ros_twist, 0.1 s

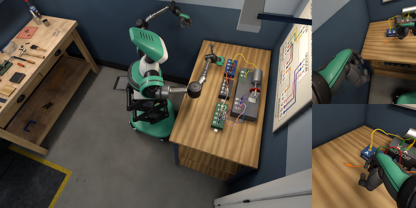R 644 99 64, 2 46 -89, 99 -12 -5, 9, tips 18 30 106, 18 64 108, 6 44 74, -10 40 66, -21 39 59. L 420 396 228, 0 -34 -94, -100 -9 3, 9, tips 18 -30 106, 18 -64 107, 7 -43 74, -10 -40 66, -21 -39 59. Base. Camera 139 -984 1347, -5 50 -86, 99 -10 -11

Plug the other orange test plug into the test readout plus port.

right_twist: {linear: {x: 0.036, y: 0.078, z: -0.066}, angular: {x: 0.02, y: -0.01, z: -0.01}}
right_gripper: {position: 0.009}
right_thumb: {thumb_x: 0.000, thumb_y: 0.000, thumb_z: 0.000}
right_index: {index_x: 0.000, index_y: 0.000, index_z: 0.000}
right_middle: {middle_x: 0.000, middle_y: 0.000, middle_z: 0.000}
right_ring: {ring_x: 0.000, ring_y: 0.000, ring_z: 0.000}
right_little: {little_x: 0.000, little_y: 0.000, little_z: 0.000}
left_twist: {linear: {x: 0.000, y: 0.000, z: 0.000}, angular: {x: 0.00, y: 0.00, z: 0.00}}
left_gripper: {position: 0.009}
left_thumb: {thumb_x: 0.000, thumb_y: 0.000, thumb_z: 0.000}
left_index: {index_x: 0.000, index_y: 0.000, index_z: 0.000}
left_middle: {middle_x: 0.000, middle_y: 0.000, middle_z: 0.000}
left_ring: {ring_x: 0.000, ring_y: 0.000, ring_z: 0.000}
left_little: {little_x: 0.000, little_y: 0.000, little_z: 0.000}
cmd_vel: {linear: {x: 0.000, y: 0.000}, angular: {z: 0.00}}
